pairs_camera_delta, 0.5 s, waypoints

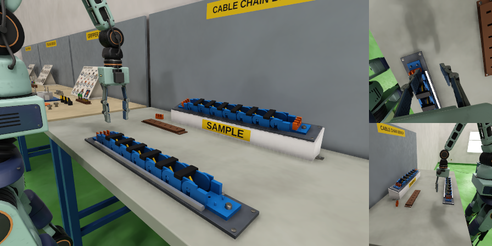R -264 -29 807, -2 96 27, 74 -17 65, 60. Base. Camera 282, 2 -96 -26

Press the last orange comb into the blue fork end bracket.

position x=+64 y=-88 z=+151 rotation rx=-0.8 ry=+33.8 rz=+9.1 | base forward=+0 left=+0 turn_left=+0.0
